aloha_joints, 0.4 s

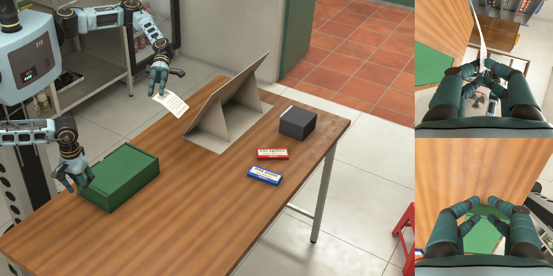R joints 94 58 -103 102 90 -81 -140, 476 -264 939, 0 0 -100, -100 -7 0, 12, tips 19 -14 131, 19 14 131, -19 14 131, -19 -14 131. L joints 81 64 -88 104 -25 29 -65, 549 102 1098, 37 -90 -24, 26 -14 95, 0, tips 19 6 130, 19 -4 130, -19 -6 130, -19 4 130. Torso joints 715. Base. Camera 1339 -1075 1984, -36 71 -61, 89 45 0
[1.407, 1.122, -1.532, 1.808, -0.428, 0.503, -1.135, 0.00, 0.019, 0.006, 0.130, 0.019, -0.004, 0.130, -0.019, -0.006, 0.130, -0.019, 0.004, 0.130, 1.644, 1.010, -1.791, 1.786, 1.577, -1.407, -2.442, 0.11, 0.019, -0.014, 0.131, 0.019, 0.014, 0.131, -0.019, 0.014, 0.131, -0.019, -0.014, 0.131, 0.715, 0.000, 0.000, 0.000]

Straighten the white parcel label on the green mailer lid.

[1.390, 0.985, -1.666, 1.937, -0.455, 0.317, -0.964, 0.00, 0.019, -0.011, 0.121, 0.020, 0.024, 0.110, -0.019, 0.022, 0.111, -0.019, -0.024, 0.111, 1.629, 0.916, -1.777, 1.764, 1.577, -1.408, -2.183, 0.11, 0.019, -0.014, 0.132, 0.019, 0.014, 0.131, -0.019, 0.014, 0.131, -0.019, -0.014, 0.131, 0.716, 0.000, 0.000, 0.000]
